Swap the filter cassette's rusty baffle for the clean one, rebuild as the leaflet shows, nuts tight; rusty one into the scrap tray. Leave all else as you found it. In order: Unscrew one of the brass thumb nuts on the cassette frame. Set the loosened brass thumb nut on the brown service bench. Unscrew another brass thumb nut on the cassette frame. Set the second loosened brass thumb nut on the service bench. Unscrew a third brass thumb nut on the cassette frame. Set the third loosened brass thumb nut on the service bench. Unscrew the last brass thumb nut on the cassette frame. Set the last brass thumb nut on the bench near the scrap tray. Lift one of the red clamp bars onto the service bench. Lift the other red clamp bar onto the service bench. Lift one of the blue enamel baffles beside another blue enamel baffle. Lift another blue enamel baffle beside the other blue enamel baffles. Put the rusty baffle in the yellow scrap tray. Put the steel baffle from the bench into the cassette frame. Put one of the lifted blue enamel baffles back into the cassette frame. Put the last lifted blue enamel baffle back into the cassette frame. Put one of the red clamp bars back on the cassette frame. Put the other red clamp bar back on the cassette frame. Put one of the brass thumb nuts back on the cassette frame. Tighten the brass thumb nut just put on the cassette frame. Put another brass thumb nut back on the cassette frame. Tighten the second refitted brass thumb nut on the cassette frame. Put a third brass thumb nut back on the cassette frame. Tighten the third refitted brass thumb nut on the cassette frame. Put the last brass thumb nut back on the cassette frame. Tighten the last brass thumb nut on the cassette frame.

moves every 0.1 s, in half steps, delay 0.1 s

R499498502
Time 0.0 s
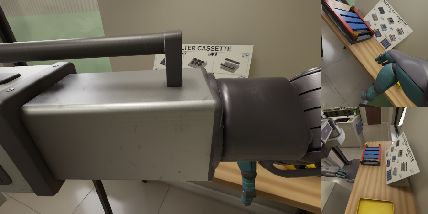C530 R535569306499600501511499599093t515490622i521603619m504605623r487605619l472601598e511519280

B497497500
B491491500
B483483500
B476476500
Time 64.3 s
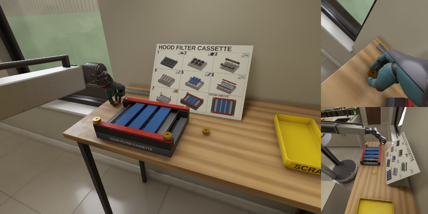C530 R439599440500600500528500596024t514527622i524567623m506566623r492529564l483531557e426544389

Rt501495500i500505500r500499505l500500505
Rr499501509l500501510
R501498502m500502500l500500505
R501488502
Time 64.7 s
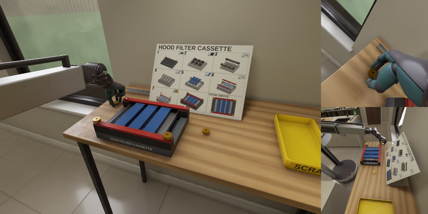C530 R439599440500600500528500596035t515522622i524572623m506572623r492529572l482531564e426544389

R500474500500504500500r500501503l500501502
R500448500500524500500r500501503
R500428500500548500500r500502503l500501506
R501422496500560500500r500501502
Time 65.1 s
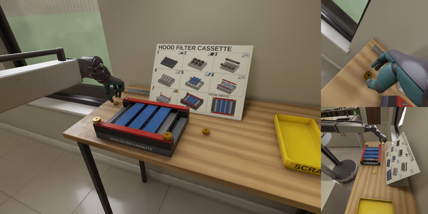C530 R439590440500600500540500591036t515522622i524572623m506573623r491530576l482532566e424539390

R499426488500562500500l500501502
R501442471500562500500l500501501
R500460452500562500500
R499478428500568500500
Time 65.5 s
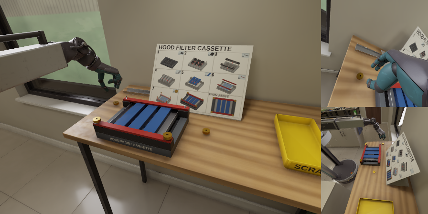C530 R439576436500600501578500563036t515522622i524572623m506573623r491531578l482533570e414526391

R500492407498574501500l500500501
R499496388498582501500
R501496378498590501500
R501496371498594501500
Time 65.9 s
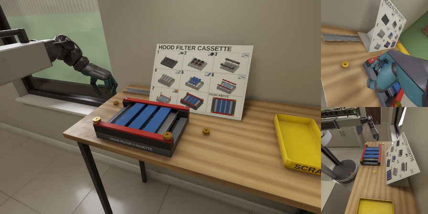C530 R438573414500600501600500509036t515522622i524572623m506573623r491531578l482532570e406523384

R499496372498594501500
R499496378496588501500
R500496392496578501500
R502498423496558501500
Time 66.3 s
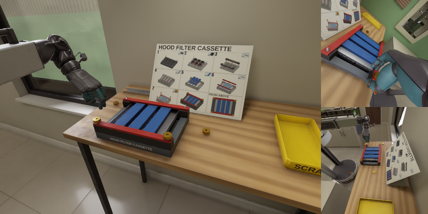C530 R437572387500600502583501444036t515522622i524572623m506573623r491531578l482532570e405521375

R500500452496536501500
R500500477498518501500
R502500493498506501500
hold
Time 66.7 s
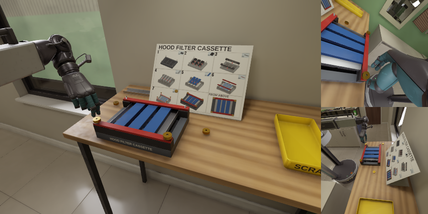C530 R437572377501600501568500426036t515522622i524572623m506573623r491531578l482532570e408521371

R501502502
hold
hold
R502512501
R505524503500502500500
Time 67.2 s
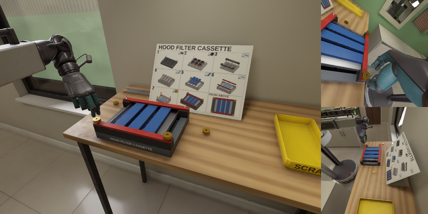C530 R437572377500600500567500426036t515522622i524572623m506573623r491531578l482532570e409521372

R505532503
R505536503500502500500t500501500i500499500m500499500
R502530501t500505500i500496500m500495500
R501522502t500508500i500492500m500492500
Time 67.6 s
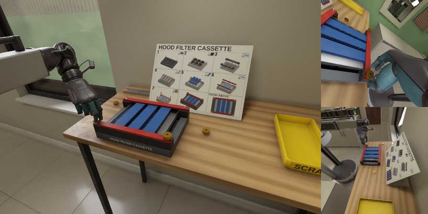C530 R438579378501600500566499425036t515522622i524572623m506573623r491531578l482532570e410527372

Ri500492500
Rt500504499i499498500m500498499r500500499l501500500
Rt501508498i499497499m500497499r500499496l501499497
Rt501509497l502499496
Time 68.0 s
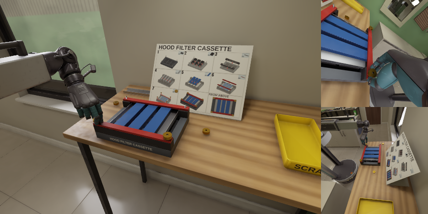C530 R438581378501600500566500425023t515528622i524566623m506566623r492531578l482532570e410529373

Rt501509498i500495499m500496499r500499496
Rt500506498m500497499r500499496l502499496
R502500499500492500500r500499496l501499496
R502500499500450500500r500499496l501499496
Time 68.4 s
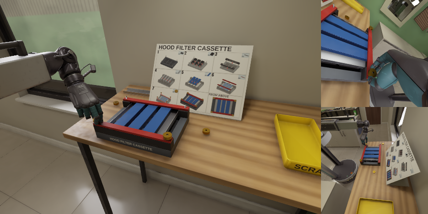C530 R438581378501600500566500425021t515530621i524566623m506565622r492530574l483531566e410529373

R501500502500406500500i499496499r500499496l501499496
R500500500500388500500t501507498r500499496l501500497
R500500500500384500500t501508498i499496499m500497499r500499496
R502500501499382498500t500509498i499495499m500496499r500499496l500501498
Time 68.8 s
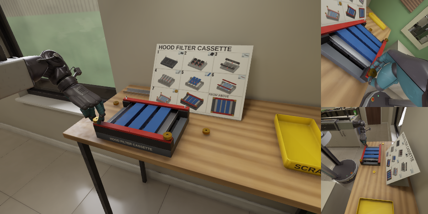C530 R438582378500600500597500474021t515530621i524566623m506565622r492529570l484530560e404529358

R502500501501384498500t500510497i499494499r500500496
R501500502502388499500l500501498
R502500501502392499500r500500497
R502500501502398499500m500495498r500500497
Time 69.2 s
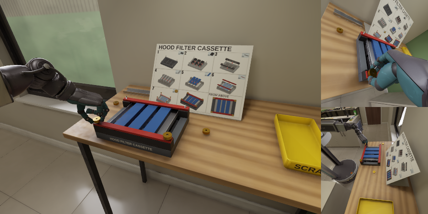C530 R438582378500600499581501558020t515531621i524566623m506565622r492528566l483531558e409529336

R502500501500400500500
R503500503501396502500
R503500503501390502500
R503500503501384502500
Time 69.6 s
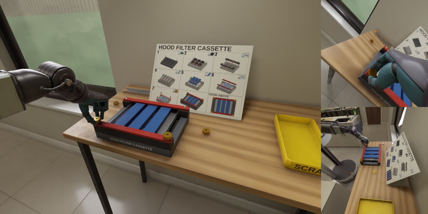C530 R438581378501600499515501599020t516531621i524566623m505565622r492528565l483531556e425529329

R501502504499382502500
R501502504499384502500
R501500504499384502500
R499500504499384502500t499509498
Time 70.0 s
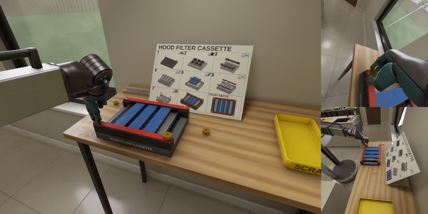C530 R438581378501600500433501574020t516530621i524566623m505564622r492528565l483531556e445529340

R499502502496382501500
R499500502496410501500t499505499i500497500m500498500
R501500504497456503500t501500500i500501500m500501500r500500501
R501502502499512502500r500500501
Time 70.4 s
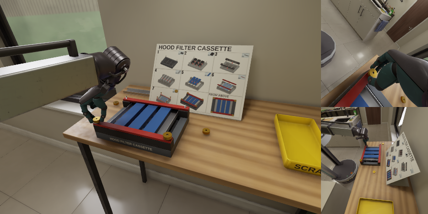C530 R438581378501600501400501504020t515530622i524566623m505564622r492528565l483531556e452529360

R500502500500564500500t500499500i500501500m500501500r500500499
R500500500500594500500i500501500m500501500r500500499
R502500499501604502500t500499499m500502500
R500500500502606501500t500497499i500503500m500503500
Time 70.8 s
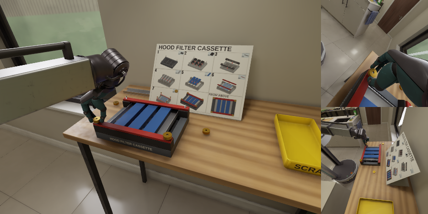C530 R438581378501600500405501531023t516528622i524567623m505566622r492528565l483531557e451529351

R500498500502606499500
R500498500502606499500t500497500m500503500r500500503l500500502
R500498500502604499500t500498501i500501500r500500505l499500509
R500498500502604499500m501502501r499502509l499500506
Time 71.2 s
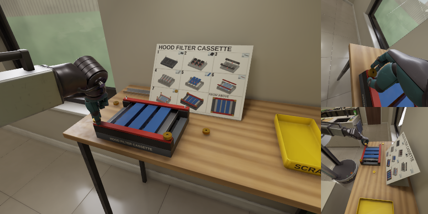C530 R438582378500600499456501590029t515526621i524570623m505569622r492528565l483531557e438529334

R499498502502604499500l499501509
R499498502501604498500i500501500r499501504l500501505
R499498502501606498500m500501500r500501504l500501506
R497498503501604498500r500501503
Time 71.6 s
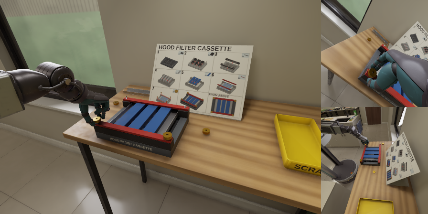C530 R438582378499600499533502594032t515524622i524571623m506571623r492530574l482531565e420529330

R499498504501604498500l500501503
R501498504501604498500
R501500504499606498500
R501500504498608499500l500500501
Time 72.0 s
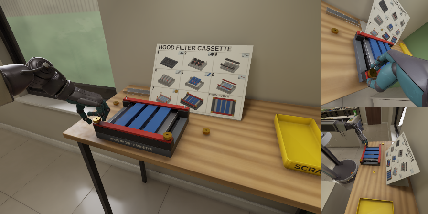C530 R438581378499600501594501533033t515524622i524572623m506572623r492531578l482532570e406529341

R501498504498606501500
R501498502500606500500t500504500i500496500m500496500
R501500502498606501500t500505500i500494500m500495500
R501500502498580501500t500505500m500495500
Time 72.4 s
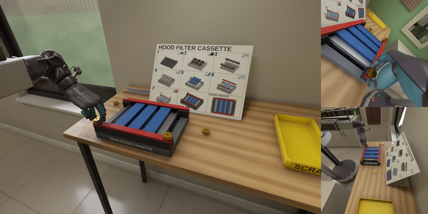C530 R438581378500600501593501463033t515524622i524572623m506572623r492531578l482532570e405529363

R501500504498538501500t500505500i500494500m500495500
R501500502496510501500t500504500m500495500
R500500500498502501500t500503499i499497499m500498499
Rt501507497i498496499m500497498r500499497l501500498
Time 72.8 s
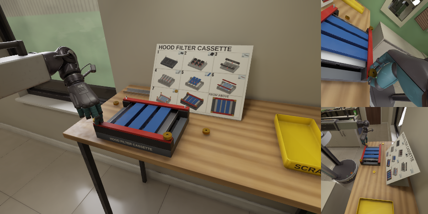C530 R438581378500600500566500425022t515529622i525566623m506566623r492531578l482532570e410529373

R501500502t501512495i498494498m500495497r500499496l502499496
R501500502500474500500m500495498r500499496
R502500499500426500500i499492498m500494498r500499496l502499496
R502498499500394500500t501511497r500499496l501499496
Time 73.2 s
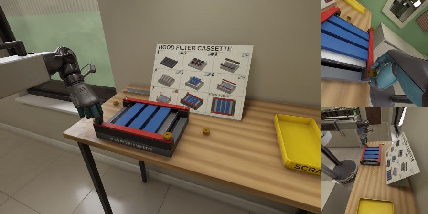C530 R438581378500600500568500427020t515530621i524565623m506566622r492530576l482532567e409529371

R502498499499384498500r500499496l501499496
R502498499499384498500i499493499r500499496l501499496
R500498500499384498500r500499496l501500496
R501498502502388499500r500499496
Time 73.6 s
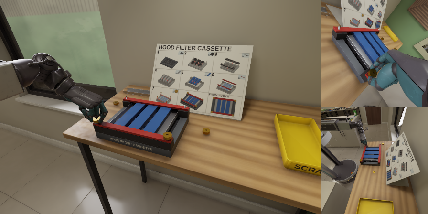C530 R438582378500600499600500497020t516530622i524565623m506565622r492529572l483530562e404529349

R502498501502392499500r500499496
R502500501502394499500r500500496l500501498
R504500501502398499500
R504500501501398502500
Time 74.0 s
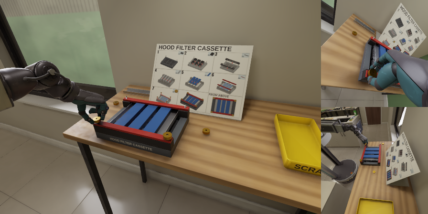C530 R438581378500600499568501573020t516530622i524565623m506565622r492528568l484530559e414529332

R504500501501394502500r500500497
R502500501501388502500
R502500501499384502500
R503500503499382502500
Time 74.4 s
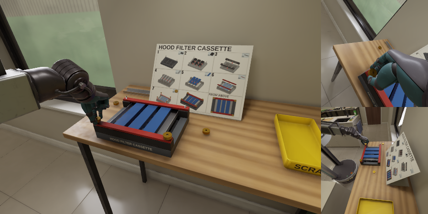C530 R438581378501600500483501599020t516531622i524565623m506565622r492528565l483531557e433529331

R501500504499382502500
R501500502499384502500t499510496
R501502502499384502500
R501500502496390501500t499508498i499494499m500496499
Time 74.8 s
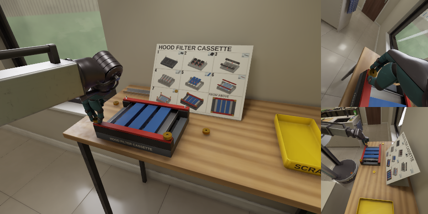C530 R438581378501600501413500549020t516531622i524565623m506565622r492528565l483531557e450529347

R501500502496432501500t500503500i500498500m500499500r500500499
R501500502496484501500t501500500i500501500m500501500r500500501
R500500500498540501500i500501500r499500500
R502502499501584502500t500499500i500501500m500501500r500500499
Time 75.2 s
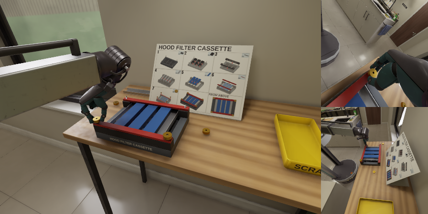C530 R438581378500600500400500500022t516529622i525566623m506566623r492528565l483531557e453529361

R502500499501602502500i500501500m500501500r500500499
R502498499500606500500t501497500i500503500m500503500
R500498500502606499500t500496500i499506499m500505500r500500503l500500503
R500500500502604499500i499504499r499501506l499500505
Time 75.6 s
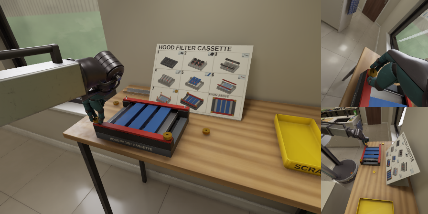C530 R438581378500600499424501565025t516528622i525568624m506568623r492528565l483531557e448529343

R500500500502604501500t499497500l499501510
R500498500502606499500m501500500l500500506
R500498500502606499500r500501503l500500503
R499498502504604499500r500501503l500500505
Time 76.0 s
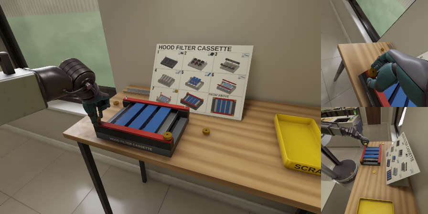C530 R439581378499600499484501599033t516524622i524572623m506572623r492529571l482531564e431529330

R497498503501604498500r500501503l500501506
R497498503501604498500m499500500r500501503
R499498504501604498500r500501503
R499498504500604500500
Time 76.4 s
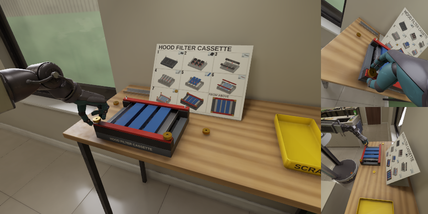C530 R438581377499600499560501580033t515524622i524572623m507571623r492530576l482531569e413529332

R501498504499606498500
R501500504499606498500
R501500504500606500500
R501500504498606501500t500502500i500501500m500499500
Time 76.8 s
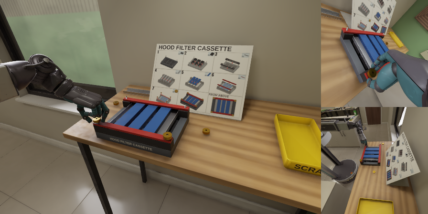C530 R438581377499600501599501513033t515524622i524572623m506571623r492531578l482532570e404529349

R501500502498606501500t500505500i500497500m500495500
R501500502498598501500i500494500
R501500502496562501500t500504500i500491500m500495500
Rt500504500i500495500m500495500
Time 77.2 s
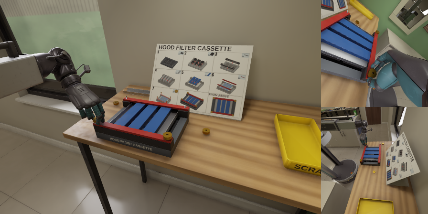C530 R438581378500600501573501432027t515527622i524569623m506568623r492531578l482532570e408529370

R501498502498504501500t500499500i500497500
Rt500504499i499500500m500499500r500500499
R501500502500492500500t501509497i499498499m500498498r500499496l501500497
R502500499500450500500m500497498l502499496
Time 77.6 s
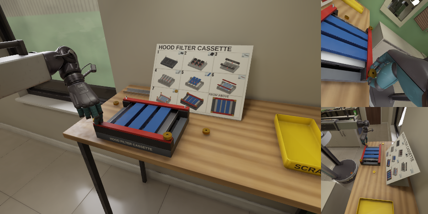C530 R438581378500600500566500425023t515528622i524566623m506565623r492531578l482532570e410529373

R502500499500406500500i500495499m500495498r500499496
R502500499499388498500t500508498r500499496l502499496
R502498499499384498500t499510497i500495499m500494498r500499496l501499496
R502498499500384500500t499511497i499495499r500499496l501499496
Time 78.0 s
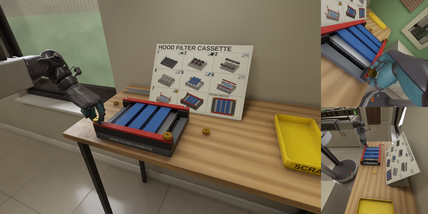C530 R438581378499600500593500464021t516529622i524566623m506565622r492530575l483531566e404529358

R502500499502384499500t499512497i499494499m500494498r500499496l501499496
R502498499502388499500r500499496l501500497
R502498499502392499500r500499496
R502500501502396499500t499510497r500499496l500501498
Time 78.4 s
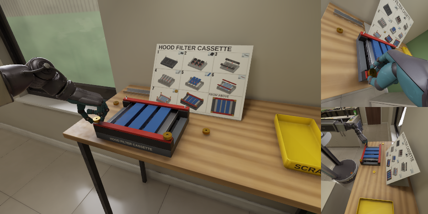C530 R438581378499600499587501550020t516530622i524566623m506564623r492529570l484530561e410529336

R504500501502400499500
R504500501500396500500m500493498r500500496l500501499
R502500501501390502500
R503502503501386502500
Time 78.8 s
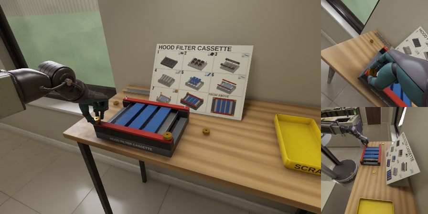C530 R438581378501600499525501597020t516531622i524566623m506565623r492528567l483530558e425529329

R503502503501382502500
R502500501499382502500t498510497r500500497l500500499
R501502502499384502500
R501502502499384502500
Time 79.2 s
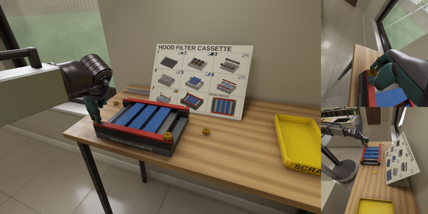C530 R438581378501600500433500574020t516531622i524566623m506565623r492528565l483531557e445529340

R501502502496382501500
R501502502496410501500t500505499i499497500m500496499r500500499
R501500502496458501500t501500500i500501500m501500500r500500501
R501502502498512501500m500501500
